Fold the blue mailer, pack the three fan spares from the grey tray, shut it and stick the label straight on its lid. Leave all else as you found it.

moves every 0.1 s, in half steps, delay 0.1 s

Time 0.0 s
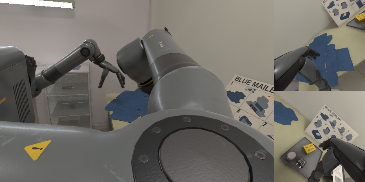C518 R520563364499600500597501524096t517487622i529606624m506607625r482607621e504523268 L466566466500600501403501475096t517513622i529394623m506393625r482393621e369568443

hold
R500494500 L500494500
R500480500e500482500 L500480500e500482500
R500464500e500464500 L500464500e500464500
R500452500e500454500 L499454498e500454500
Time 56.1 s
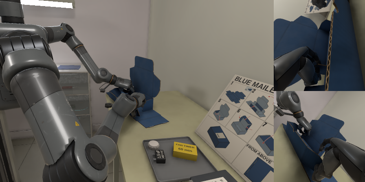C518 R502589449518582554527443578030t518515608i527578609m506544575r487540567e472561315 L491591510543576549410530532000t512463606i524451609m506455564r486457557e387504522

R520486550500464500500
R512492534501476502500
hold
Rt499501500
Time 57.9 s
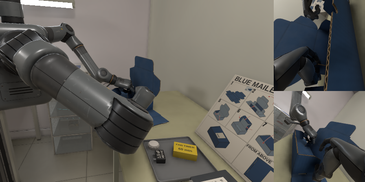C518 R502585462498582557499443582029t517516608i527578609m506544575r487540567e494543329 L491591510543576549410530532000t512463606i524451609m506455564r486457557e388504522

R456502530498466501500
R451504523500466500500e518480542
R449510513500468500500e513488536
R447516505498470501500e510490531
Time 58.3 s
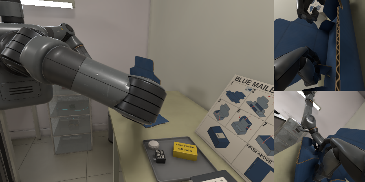C518 R492585468484582555477443579029t517515608i527578609m506544575r487540567e501535339 L491591510543576549410530532000t512463606i524451609m506455564r486457557e388504522

R451518499499472503500t501499500
R460518495499478503500
R473516495500486500500
R497502495495496498500
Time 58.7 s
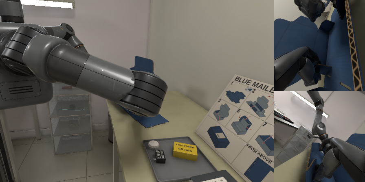C518 R480588467472582550462443573030t517515608i527578609m506544575r487540567e503534345 L491591510543576549410530532000t512463606i524451609m506455564r486457557e388504522

R534478493483504493500
R553458486476506487500
R541452470471504485500t500501500
R519464466471502485500
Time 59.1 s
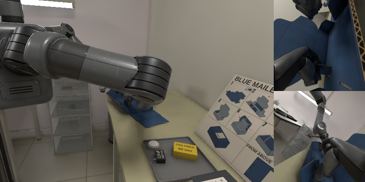C518 R485584464477588542459453578030t518514608i527578609m506544575r487540567e505522345 L491591510543576549410530532000t512463606i524451609m506455564r486457557e388504522

R507488488473500486500
R505508506477500489500
R508518512484500494500
R515518513
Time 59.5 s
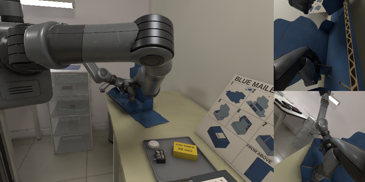C518 R488580459488596524456473586029t518515608i527578609m506544575r487540567e506503350 L491591510543576549410530532000t512463606i524451609m506455564r486457557e388504522

R528520518
R535522523t500497501
R537524527
R534518524t500496501
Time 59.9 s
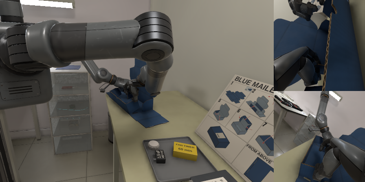C518 R493582463489597520455477586027t517518607i527578609m506544575r487540567e506503355 L491591510543576549410530533000t512463606i524451609m506455564r486457557e388504522

R527506514 L499522503
R530492499502502499500t500497500
R548482484502506499500
R563484470501506502500t500501500
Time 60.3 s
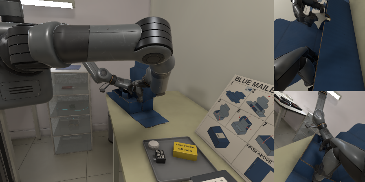C518 R499583465489597521456477587031t517514608i527578609m506544575r487540567e506505357 L491591510543576549410530532000t512463606i524451609m506455564r486457557e388504522

R572498455501506502500
R574516445501506502500
R566528442501506502500
R560536445
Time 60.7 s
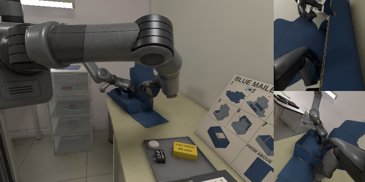C518 R513581455489597522460475588030t517515608i527578609m506544575r487540567e506505349 L491591510543576549410530532000t512463606i524451609m506455564r486457557e388504522

R556542449
R549546454
R543548460495500498500
R534548468486500493500
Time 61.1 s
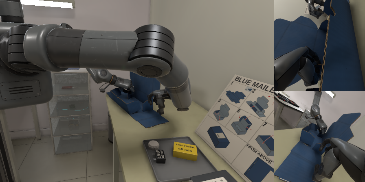C518 R524590443489597523461475589030t517515608i527578609m506544575r487540567e505510344 L491591510543576549410530532000t512463606i524451609m506455564r486457557e388504522

R524546480478500491500
R517538490478500491500
R510520498
hold
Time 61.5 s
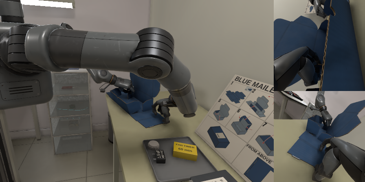C518 R530599437495599510460489591030t517515608i527578609m506544575r487540567e506511347 L491591510543576549410530532000t512463606i524451609m506455564r486457557e388504522

hold
hold
hold
R490512494500508500500
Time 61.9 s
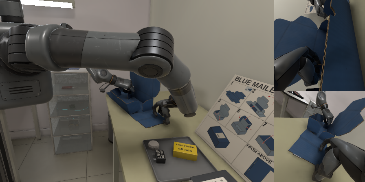C518 R530599437495599509460490591030t517515608i527578609m506544575r487540567e506511348 L491591510543576549410530532000t512463606i524451609m506455564r486457557e388504522

R479520488500514500500
R483520493500510500500
R495514503
R497508512
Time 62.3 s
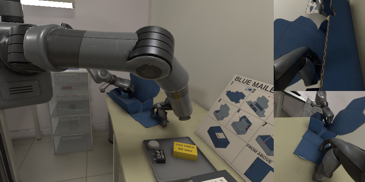C518 R527602435496599510466490594030t517515608i527578609m506544575r487540567e505511344 L491591510543576549410530532000t512463606i524451609m506455564r486457557e388504522

R493506517499500503500
R493500514502500504500
R496494511505500502500
R497482512509500505500t501502499
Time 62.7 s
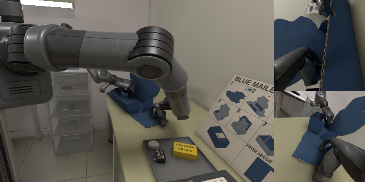C518 R526602437496599510467490594031t517514608i527578609m506544575r487540567e505511345 L491591510543576549410530533000t512463606i524451609m506455564r486457557e388504522

R494470516512498506500e498496490
R491458522517498507500e497494484
R487448528521500508500t501504498
R480440538525500510500
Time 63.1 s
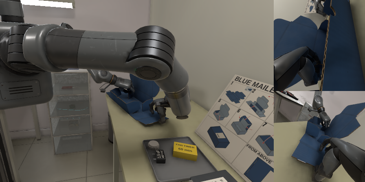C518 R525596438493598518467480592032t517513609i527578609m506544575r487540567e505510341 L491591510543576550410529532000t512463606i524451609m506455564r486457557e388504522

R477438544528500511500
R470440554528498511500t501504498
R471446556522500509500t500501500
R470452558517500507500t499498500
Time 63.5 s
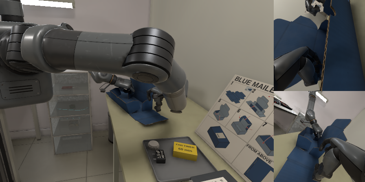C518 R520582447486592536469461587027t518517607i527578609m506544575r487540567e504512338 L491591511543576550410530532000t512463606i524451609m506455564r486457557e388504522

R468460559513500505500t499497501 L498522496
R466470563 L500522496
R466480565
R471492560
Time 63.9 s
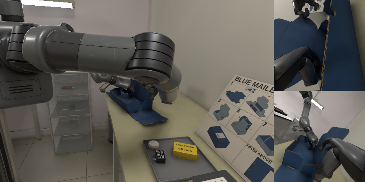C518 R512573460483588545471452583029t517515608i527578609m506544575r487540567e505513342 L491591511543576550410530532000t512463606i524451609m506455564r486457557e388504522

R477508549497502499500
R479518543495502498500
R485520534492500497500
R510506489497500499500 L496522497
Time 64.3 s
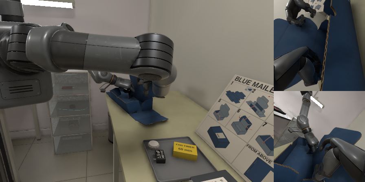C518 R506573471484589543471454584030t517515608i527578609m506544575r487540567e506513350 L491591511543576550410530532000t512463606i524451609m506455564r486457557e388504522

R540488439503500501500
R555488410505500502500
R556492409
R554496417 L496522497
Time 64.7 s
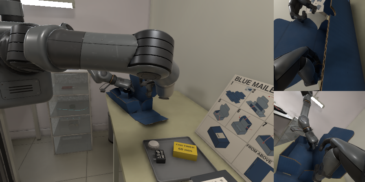C518 R511572462484589543471454584030t517515608i527578609m506544575r487540567e505512343 L491591511543576550410530532000t512463606i524451609m506455564r486457557e388504522

R549492426
R542486434 L496522497
R534482446
R523488469
